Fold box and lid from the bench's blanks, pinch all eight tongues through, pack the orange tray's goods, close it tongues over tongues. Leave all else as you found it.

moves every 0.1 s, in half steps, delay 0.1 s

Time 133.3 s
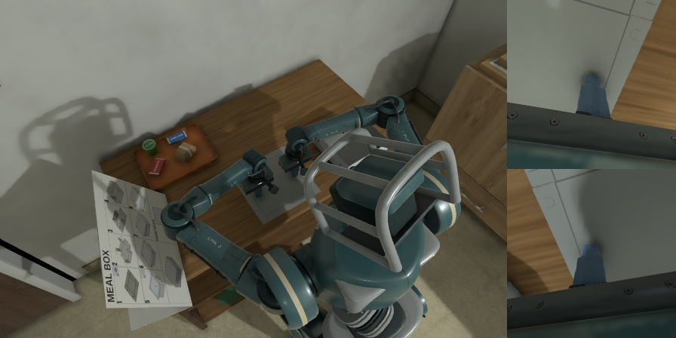C557 R516770417500600500414500450000e590704432 L482770397500600501414501450000e434700341

R496462502493534507540 L488458530500464500500e509476511
R494486503488566513540 L475476556500434500500e516482521
R493500505482582516540 L470492571500418500500
R493502505479584516540 L469494572501414501500
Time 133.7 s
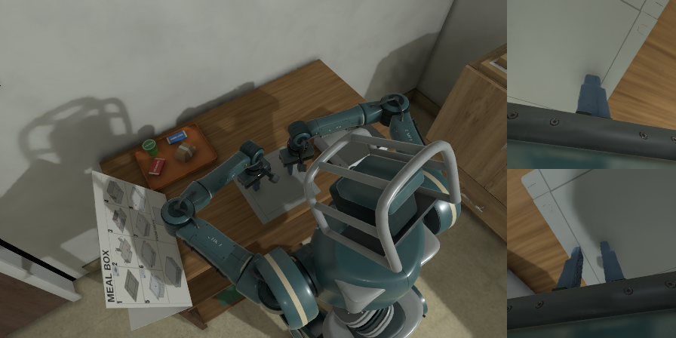C557 R516764417495600496404494472031e593703432 L480763403500600500428500430000e436696343

R492500503476584514540 L470496571501414501500
R492502503474584511540 L467500571501414501500
R492504503469582510540e532512497 L469504569501414501500
R493504505465580508533 L470506571501414501500
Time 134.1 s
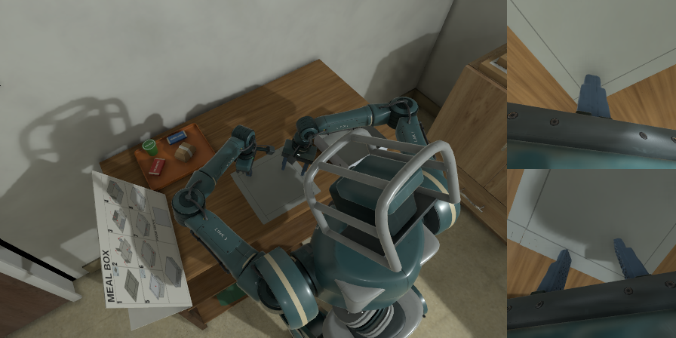C557 R515764418480597488407485535067e601707432 L473763417500600499484499401000e442697351

R493502505463580507500 L470510571501416501500
R494504503463574504500 L472514566503422503500
R496510502476546502500 L480520542503450503500
R499516501 L494524516503480500500
